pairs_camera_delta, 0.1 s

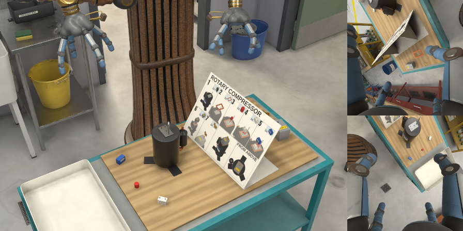R -328 -217 1664, 21 85 48, -74 46 -48, 195, tips 0 -110 179, 109 0 179, 0 109 179, -109 0 179. L 267 -276 1860, 5 99 14, -65 -7 76, 141, tips 0 84 179, 146 0 158, 0 -76 179, -146 0 158. Base. Camera 1359, -1 -76 -65

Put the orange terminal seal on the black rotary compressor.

R: position x=+0 y=+0 z=+0 rotation rx=-0.1 ry=+0.0 rz=+0.1 | L: position x=+22 y=+41 z=+24 rotation rx=-1.0 ry=-19.3 rz=-2.8 grip=-17 thumb thumb_x=+0 thumb_y=-8 thumb_z=+0 index index_x=+0 index_y=+0 index_z=+0 middle middle_x=+0 middle_y=+12 middle_z=+0 ring ring_x=+0 ring_y=+0 ring_z=+0 | base forward=+0 left=+0 turn_left=+0.0
